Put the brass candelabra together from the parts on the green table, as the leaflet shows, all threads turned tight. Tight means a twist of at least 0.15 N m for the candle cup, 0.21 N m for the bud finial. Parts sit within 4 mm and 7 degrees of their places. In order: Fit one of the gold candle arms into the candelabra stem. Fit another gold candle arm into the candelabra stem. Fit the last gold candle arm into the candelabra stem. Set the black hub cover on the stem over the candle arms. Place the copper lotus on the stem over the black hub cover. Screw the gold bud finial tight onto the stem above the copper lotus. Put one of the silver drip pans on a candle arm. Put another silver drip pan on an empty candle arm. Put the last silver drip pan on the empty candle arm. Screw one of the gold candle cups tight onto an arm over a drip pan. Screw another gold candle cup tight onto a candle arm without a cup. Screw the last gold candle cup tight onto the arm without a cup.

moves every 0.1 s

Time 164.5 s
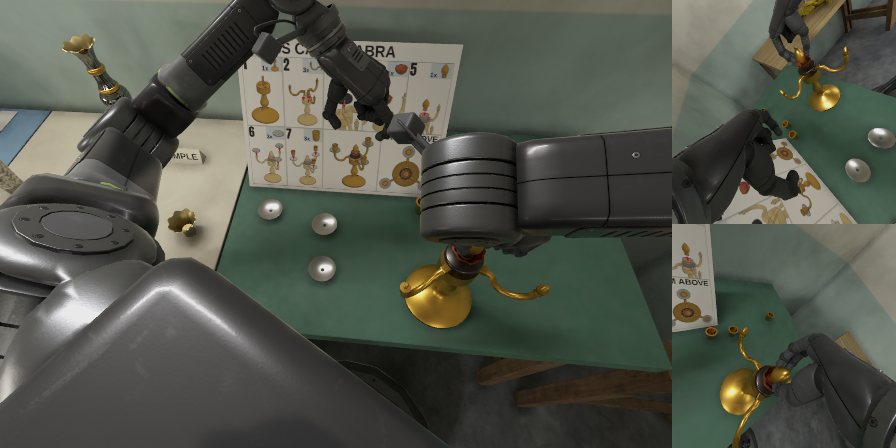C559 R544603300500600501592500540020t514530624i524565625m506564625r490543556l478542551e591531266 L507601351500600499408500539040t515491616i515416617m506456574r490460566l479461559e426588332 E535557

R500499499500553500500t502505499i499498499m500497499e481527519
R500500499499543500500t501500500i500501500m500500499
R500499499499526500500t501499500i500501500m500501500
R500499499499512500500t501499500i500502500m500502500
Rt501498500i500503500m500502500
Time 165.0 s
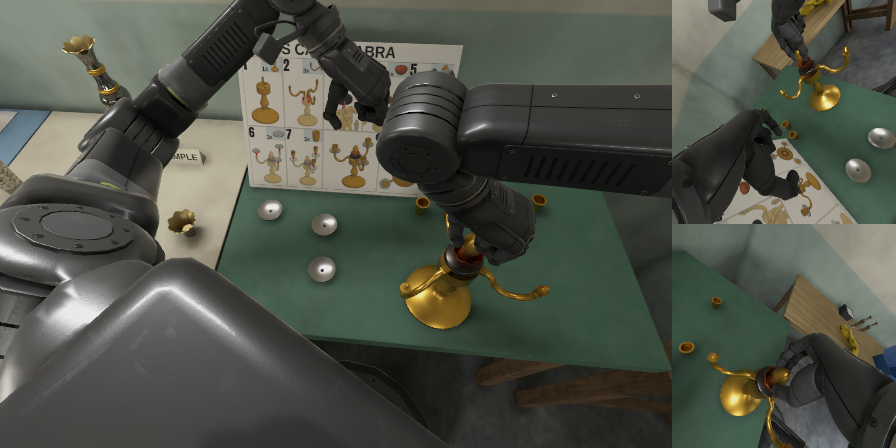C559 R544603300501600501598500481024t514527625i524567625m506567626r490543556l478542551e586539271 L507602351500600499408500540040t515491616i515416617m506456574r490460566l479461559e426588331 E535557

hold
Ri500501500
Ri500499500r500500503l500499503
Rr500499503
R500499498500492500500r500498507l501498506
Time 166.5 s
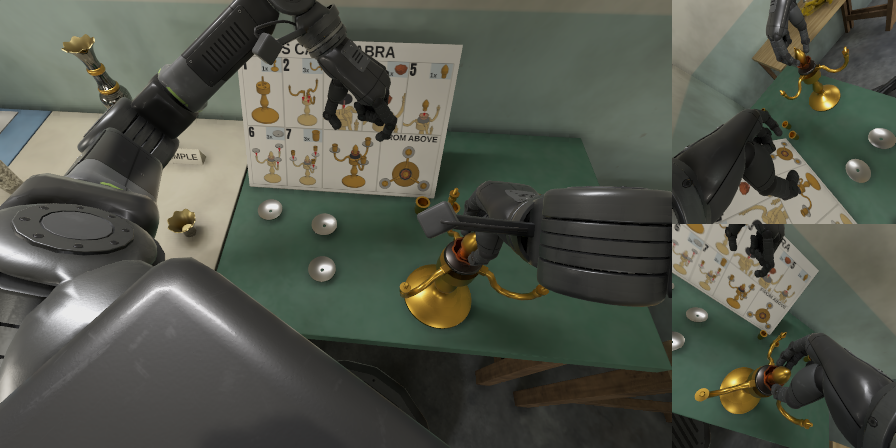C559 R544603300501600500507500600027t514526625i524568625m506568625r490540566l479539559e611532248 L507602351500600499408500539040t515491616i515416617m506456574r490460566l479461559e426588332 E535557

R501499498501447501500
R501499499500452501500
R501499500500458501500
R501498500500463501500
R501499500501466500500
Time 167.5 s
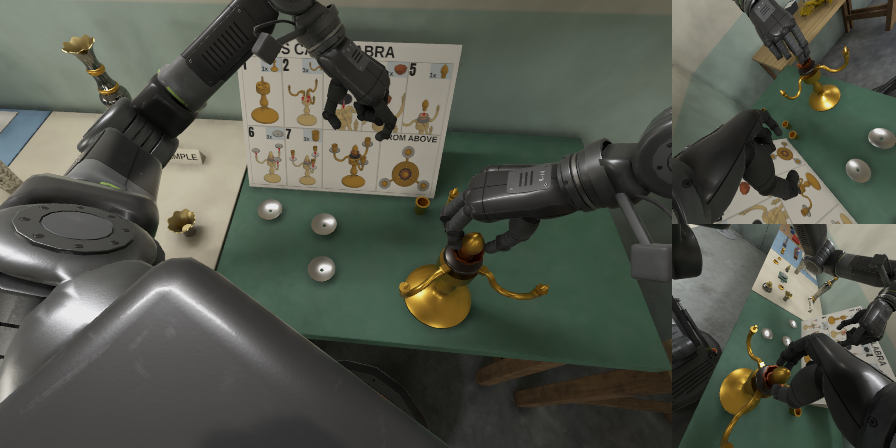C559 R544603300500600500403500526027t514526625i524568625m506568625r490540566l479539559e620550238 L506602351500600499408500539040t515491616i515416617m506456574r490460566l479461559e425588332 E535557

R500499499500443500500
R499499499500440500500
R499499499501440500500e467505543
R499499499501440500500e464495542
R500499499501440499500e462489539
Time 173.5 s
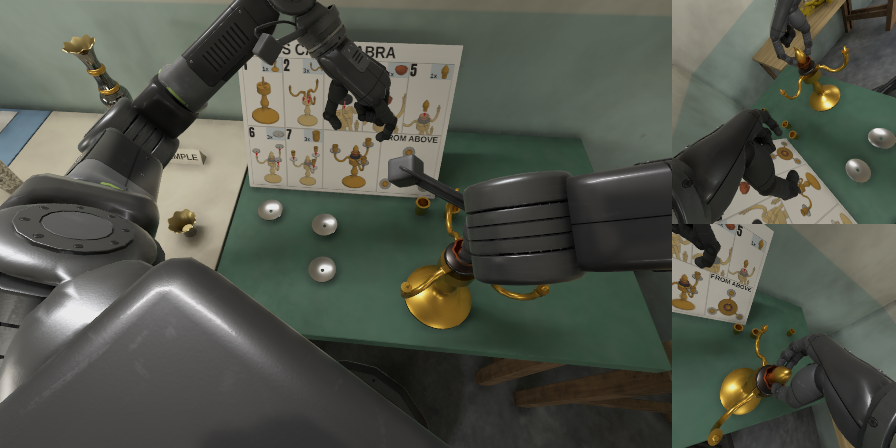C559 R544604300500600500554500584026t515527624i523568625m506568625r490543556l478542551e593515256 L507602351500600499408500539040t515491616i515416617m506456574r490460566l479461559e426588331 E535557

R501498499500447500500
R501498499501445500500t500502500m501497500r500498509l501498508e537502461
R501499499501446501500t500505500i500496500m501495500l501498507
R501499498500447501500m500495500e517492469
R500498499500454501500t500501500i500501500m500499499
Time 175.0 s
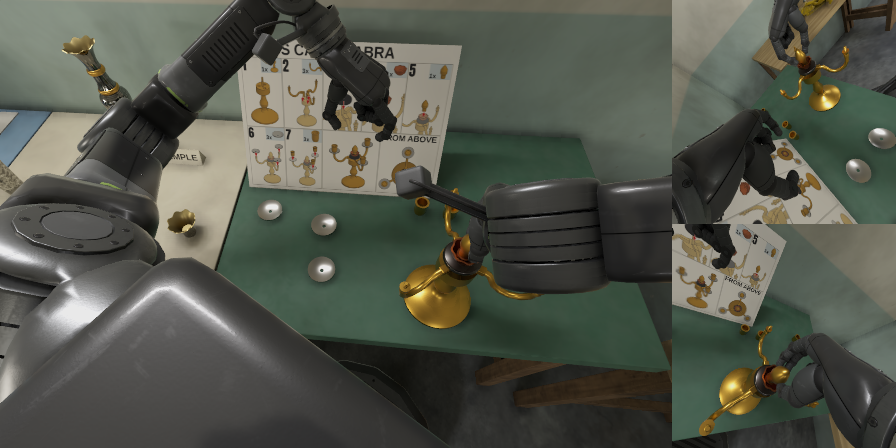C559 R544604300499600500557500582018t508532623i524566625m507563624r490541558l479540553e597517254 L506602351500600499408500540040t515491616i515416617m506456574r490460566l479461559e425588332 E535557

R497499499500538499500t503499501i500501500m500502501l500500501e469501525
R497499500500525499500t502498500i500501500m500503501
Rt501498500i500502500m500503500
hold
hold
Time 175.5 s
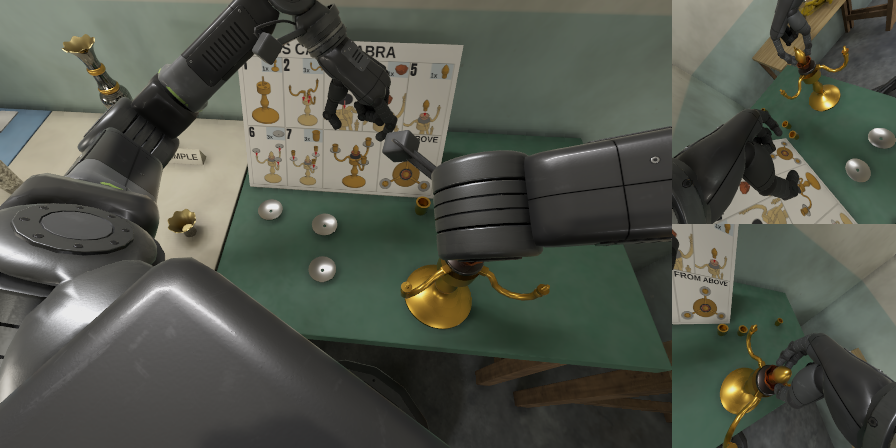C559 R544604300500600500578500562025t510528624i524568625m507568626r490541560l478540554e589518261 L507602351500600499408500539040t515491616i515416617m506456574r490460566l479461559e426588331 E535557

Ri500499500
R501499499500497500500i500498500
R501498499500489500500t502498500i500499500r500500502l501500502
R501498499500477500500l501499502
R501498498501464500500t502499500r500500502l500500502e526498478
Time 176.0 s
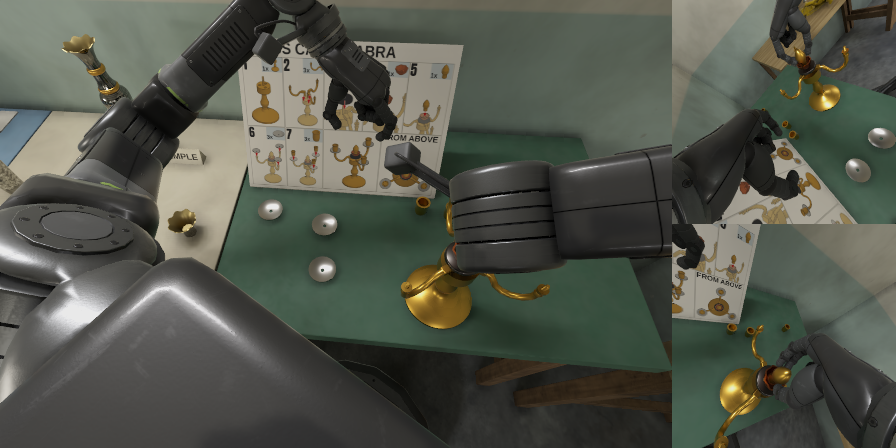C559 R544604300500600500564500577026t512527624i524567625m507568626r490541562l479539556e592517259 L507602351500600499408500539040t515491616i515416617m506456574r490460566l479461559e426588331 E535557

R502498498501457500500r500500502l500500502
R502498498500460500500t502500500r500500502l500500502
R501498498500471500500r500500502e522502479
R500499499500485500500t502499501r500500502l500500502
hold
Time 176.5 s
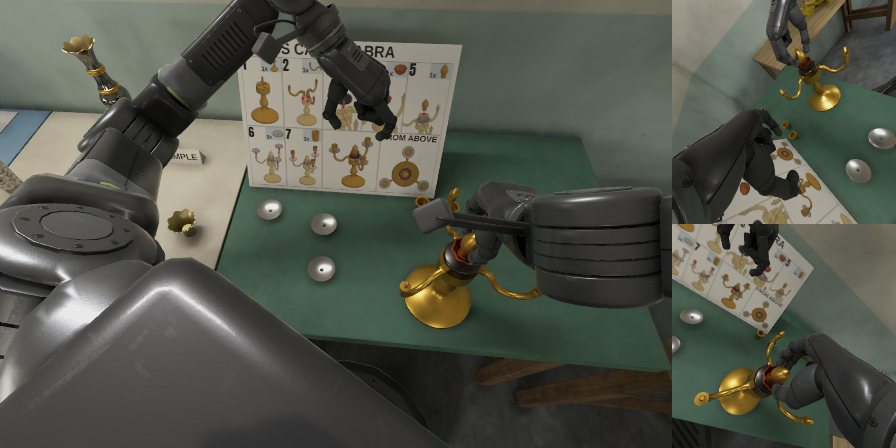C559 R544603300501600500520500598027t515526624i524567625m507568626r490540565l478539558e603518248 L506602351500600499408500540040t515491616i515416617m506456574r490460566l479461559e426588332 E535557

R500499499500499501500
Rt500504500i499496500m500495500r500500501
Rt500506500i499495500m500494500
Rt500506500i500495500m500494500
Rt501508498i499496499m499496498
Rt502520493i498491497m499490495r500500497l501500498
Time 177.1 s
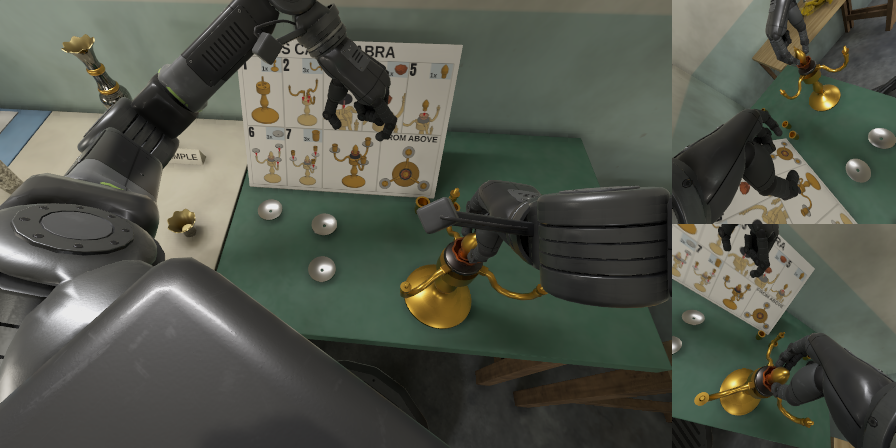C559 R544603300500600500520500598022t515528625i524565626m507566626r490540566l478539559e604518247 L507602351500600499408500539040t515491616i515416617m506456574r490460566l479461559e426588332 E535557

Rt503530488i498486495m499485493
R500500498t503530487i498485494r500500497l501501497
R500502499t503530487i498484494m499485493r500500497
R500503499500501500500r500500497l501500498
R500503499500505500500r500500497l500500498
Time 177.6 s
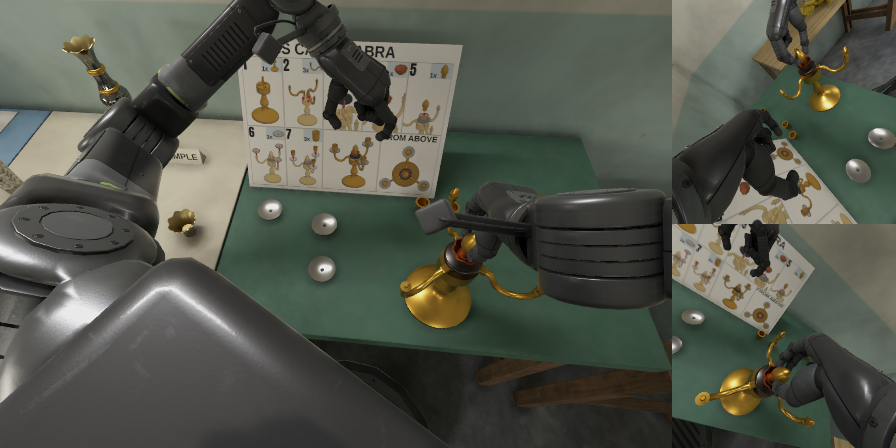C559 R544603300500600500520500598019t515530624i524564625m506564625r490540562l479540556e604518248 L507602351500600499408500540040t515491616i515416617m506456574r490460566l479461559e426588332 E535557

R500502499500511500500
R500502499500517500500m500486494r500501497l500500498e484499515
R500502499500521500500
R501502499500524500500r500501498l500501498
R501502499499525500500
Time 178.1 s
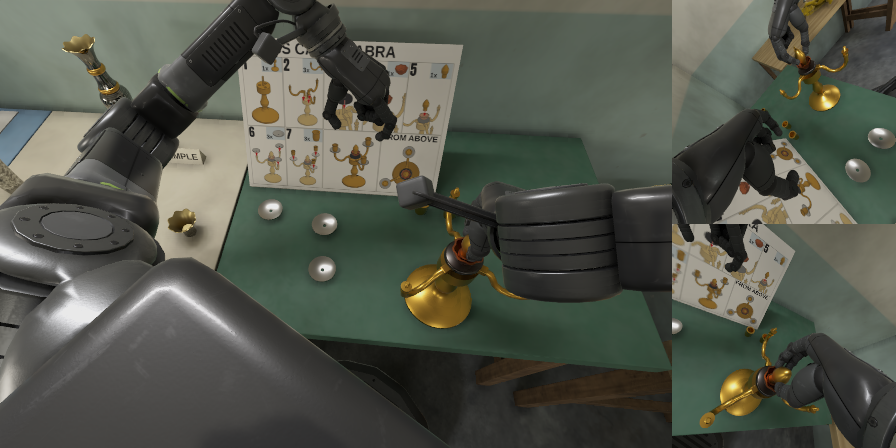C559 R544604300500600501542499591018t511531623i525563625m506565625r490541558l479540553e598518254 L507602351500600499408500539040t515491616i515416617m506456574r490460566l479461559e426588332 E535557

R502502498499525500500t510530488m499484494r499501498
R502502498500525500500e481500516
R502502498500525500500
R502502498499524500500t514529488m500483493r500501499l500501499
R502502498499520500500
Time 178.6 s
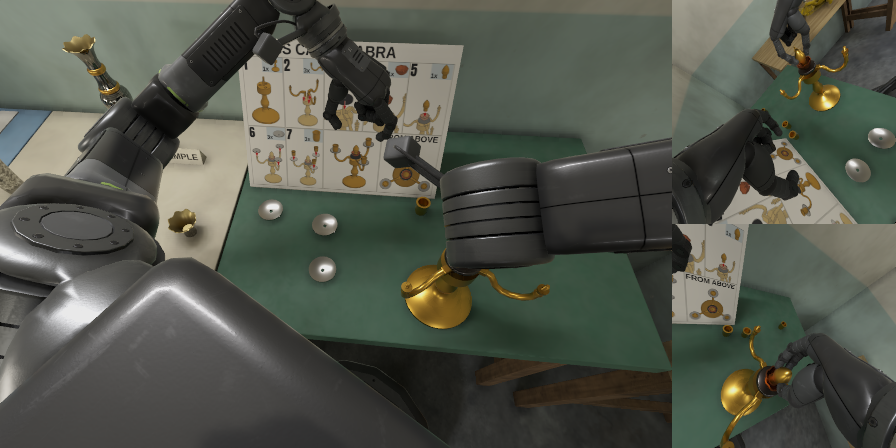C559 R544604300500600501577500564017t508531623i525561624m506566625r490542556l478541551e590518260 L507602351500600499408500540040t515491616i515416617m506456574r490460566l479461559e426588332 E535557

R502502497499515500500t516529488
hold
hold
R501502497500508500500t518529488
R501502497500513500500
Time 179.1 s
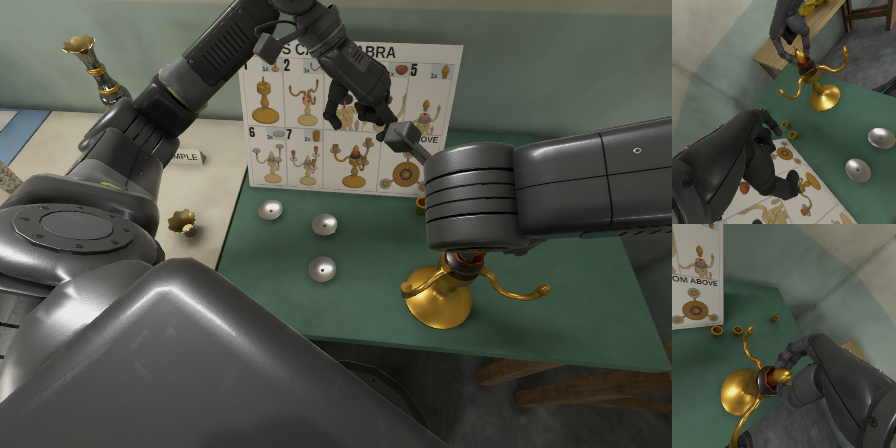C559 R544604300500600501585500553017t508531623i526561624m507566625r490543556l478542551e588519262 L507602351500600499408500540040t515491616i515416617m506456574r490460566l479461559e426588331 E535557

R501502498500517500500
R501502498499516500500t519529488e493510509
R501502497499512500500
Rt521529487i495487495
hold
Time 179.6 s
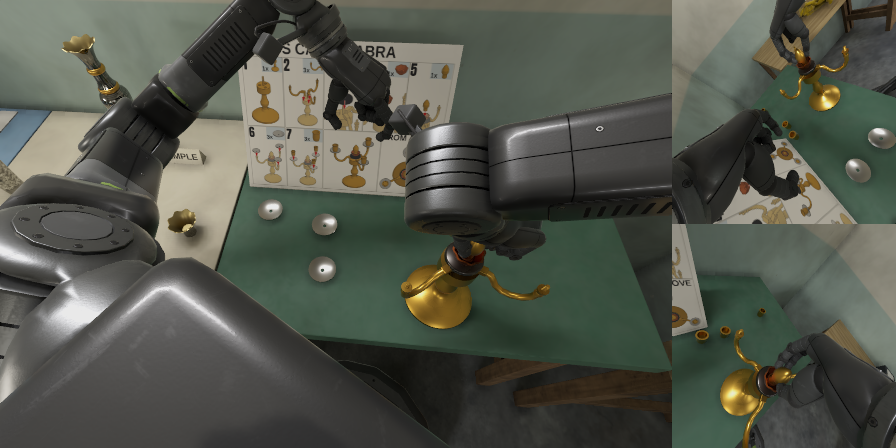C559 R544604300500600501593499536017t508531623i525561624m508566625r490543556l478542551e586522265 L507602351500600499408500540040t515491616i515416617m506456574r490460566l479461559e426588331 E535557

hold
R501501497t511515496i498493498m499491497
Rt499500500i501499500m501500500
Rt500499500i501500500m500501500
Rt500499500i500501500m500501500
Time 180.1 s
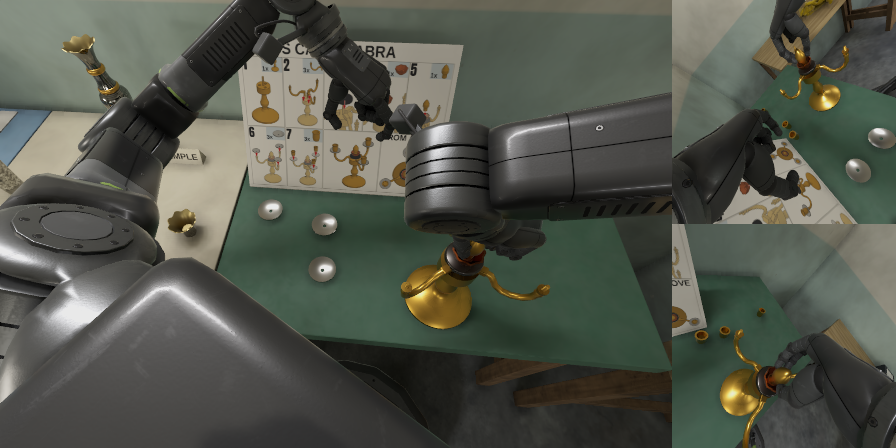C559 R544604300500600501593499536020t508530623i526562625m508567625r490543556l478542551e586522265 L507602351500600499408500539040t515491616i515416617m506456574r490460566l479461559e426588331 E535557

Rt501499500i500502500m500502500
Rt501498500i500502500m500503500
Rt500496500i500503500m500504500
Rt500497500i499503499m500501500
hold
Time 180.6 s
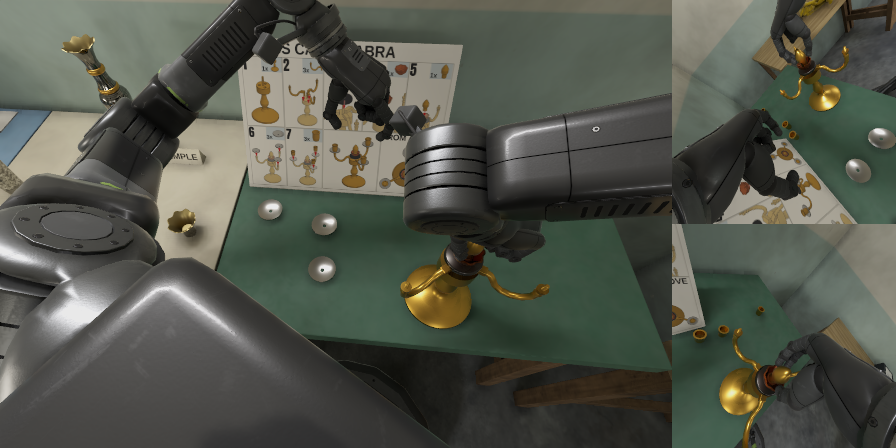C559 R544604300500600500594500535027t508526623i526567625m508571625r490543556l478542551e585522265 L507602351500600499408500540040t515491616i515416617m506456574r490460566l479461559e426588332 E535557

Rt502499500i499500500r500499502l500499501 Li500499501m500500501
Rt504499501i499500501m499499500r500498506l501498505 Lt500505504i501494505m499499512
Rt505499501i499501501r500499504l500499503 Lt502512507i504486508m498490532
Rt504499501r500498504l501498505 Lt500517507i505485507m499462546
Rt503500500r500499505l501499504 Lt499515503i506490503m501441536
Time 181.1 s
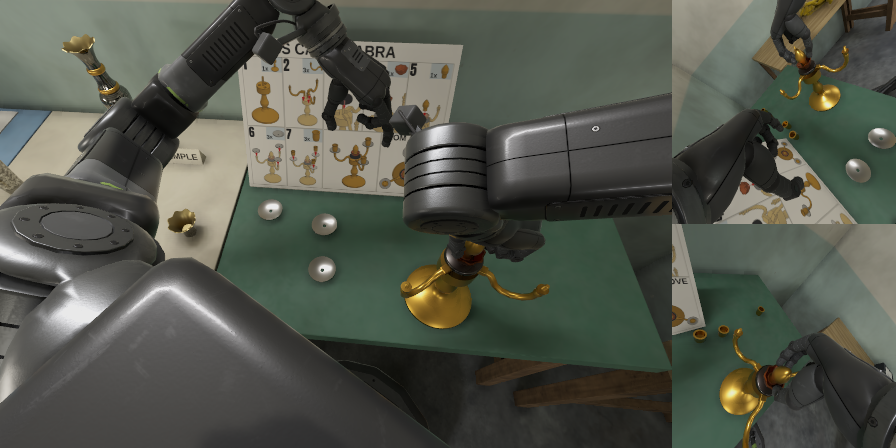C559 R544604300500600500594500535029t513524624i524568625m507569625r490541560l478540555e585522265 L507602351500600499408500539057t516500621i517404624m505452598r490460566l479461559e426588332 E535557

Lt500508501i505497501m502456518
Rr500501503 Lt500504500i503496499m502475502
Rr500500502l500500501 Lt500502500m500489500
Rr500500501l500500501
hold
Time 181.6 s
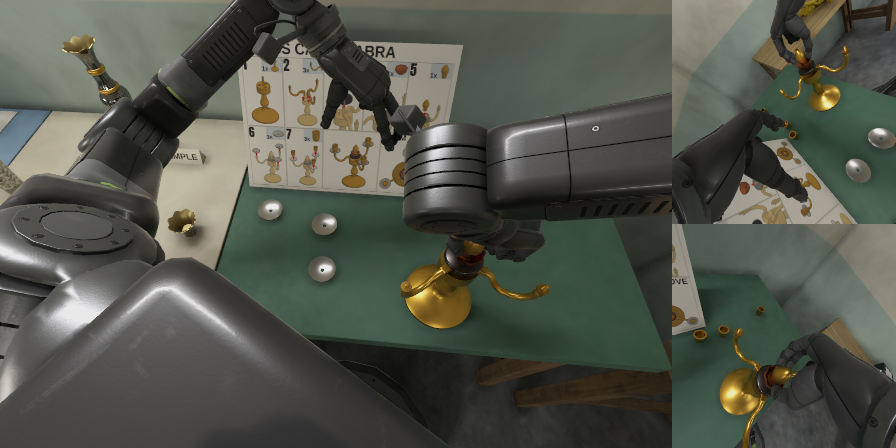C559 R544604300500600500594500535029t515524624i524569625m507569625r490540566l479539559e585522265 L507602351500600499408500539096t515512623i523396625m506394626r490460566l479461559e426588332 E535557

R500497499t500498500i499503500m500502500 L500501497501502500500t500495502i501505501m500508500
R500494499 L498504494501505500500t500489502i501511501m500512500
R501489498i500502500 L496511489500510500500t500488501i500510500m500511500
R502483498500499500500 L493518483500515500500t500489500m500511499
R505475496500496500500 L490526476500521500500i500506499m500504500
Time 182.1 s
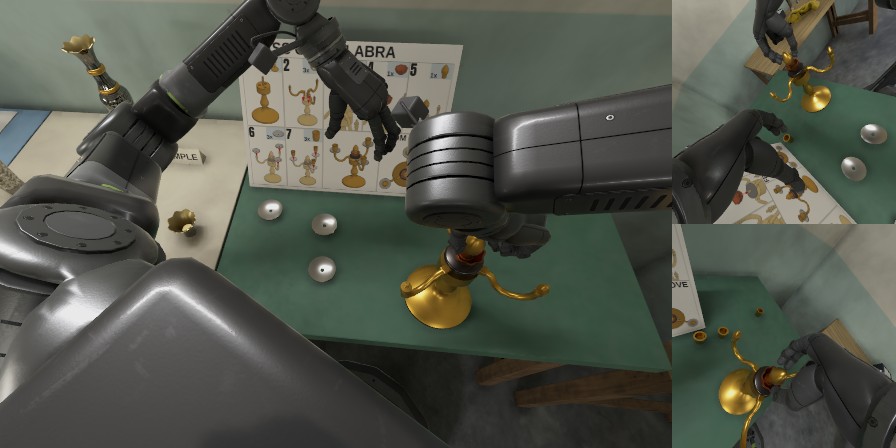C559 R544601300500600500594500535034t514523624i524571625m507571625r490540566l479539559e586520264 L505606347500600500414500550077t515500626i523408626m506407625r490460566l479461559e425589330 E535557

R509468493500491500500 L487532471500527500500i500503500m500505500
R515463488501484500500 L485536467500531500500t499497498i500504500m500504500
R522459484501476500500 L485538466500532501500t499500500
R529459480500470500500 L485539465500532501500t500488500i500509499m500509499r500500498l500500498
R534463477500467500500 L485539466500533500500t500498500i500499500m500501500r500501500l500500501
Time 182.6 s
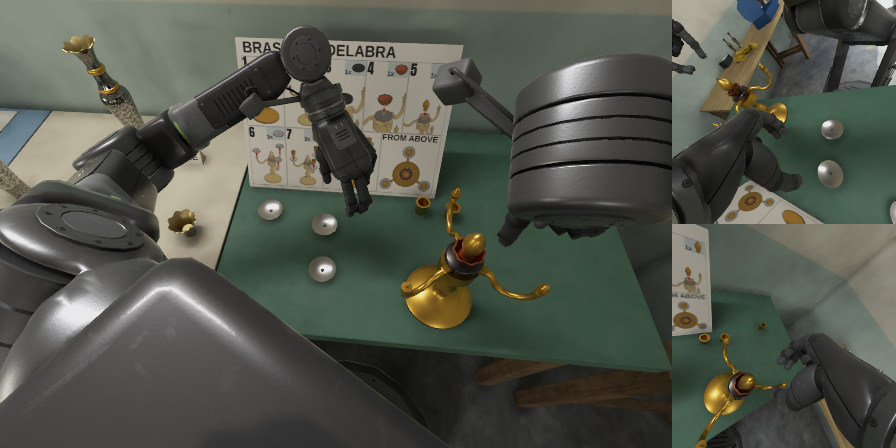C559 R552583295500600501579499561034t514523624i524571625m507571625r490540566l479539559e601512246 L498623333499600500448500585064t515493625i523415625m506415625r490460566l479461559e422595326 E535557

R538471475500465500500e554508422 L485540466500533500500t501488499i500504500m500504499r500500499l500500499
R541479473500465500500e551521415 L486539467500532500500t500503500i500497500m500496501r500500501l500500501e498505495
R544487471500464500500e546534408 L486536469500530500500e498500499
R547494468499465500500 L487530473500526500500
R548501468499464500500 L490523479500520500500t500503500m500499500
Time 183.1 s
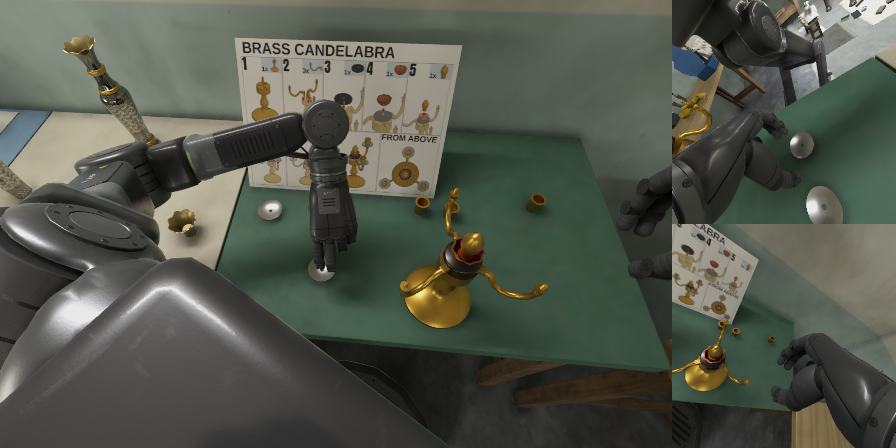C559 R569574284500600501537500593034t514523624i524571625m507571625r490540566l479539559e624523206 L492641319500600500493500600062t515491625i524414625m506414626r490460566l478461559e421598323 E535557

R547506469500464500500 L494516485500514500500
R543514472501465500500 L497509492500508500500
R538523476501465499500
R534533479500465499500
R529541482500465499500
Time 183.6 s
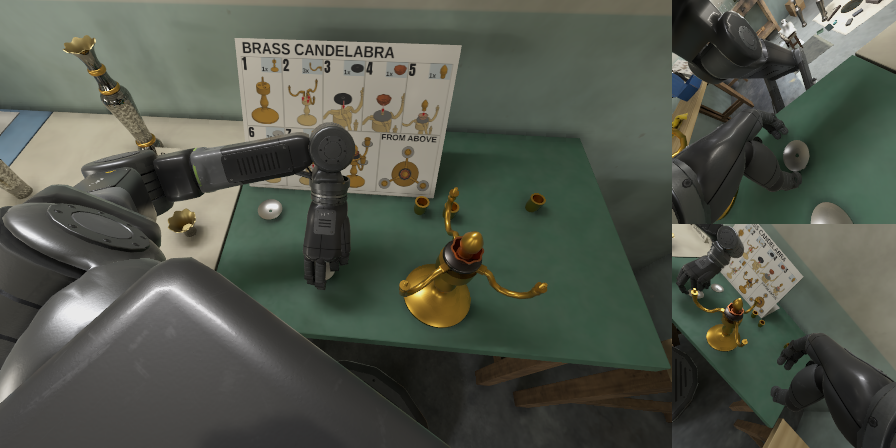C558 R590581271499600500479499598034t514523624i524571625m507571625r490540566l479539559e625545174 L489647314500600500511500599064t515493625i524414625m506414626r490460566l478461559e422600323 E535557

R526543484500467499500
R522540486500470499500
R517531489500476499500
R511522493500483500500
R506512496501490500500
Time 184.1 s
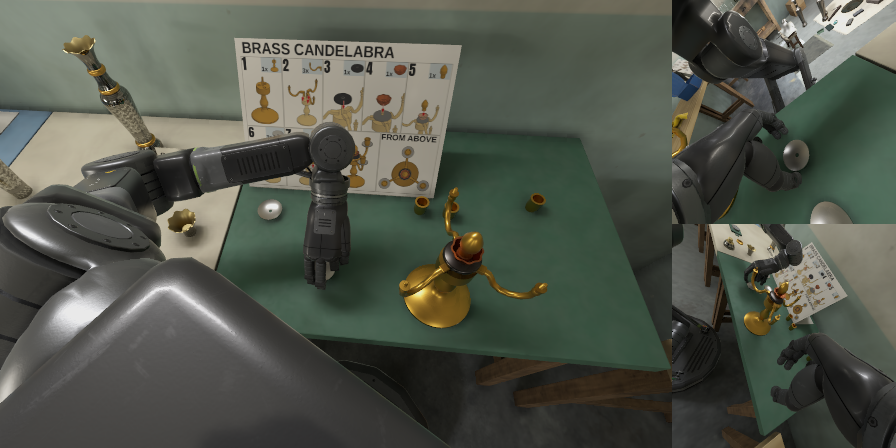C558 R601600263499600500435500576034t514523624i524571625m507571625r490540566l479539559e624551170 L489647314500600500510500599064t515493625i524414625m506414626r490460566l478461559e422600323 E535557

hold
R501500500500499499500
hold
hold
hold
hold
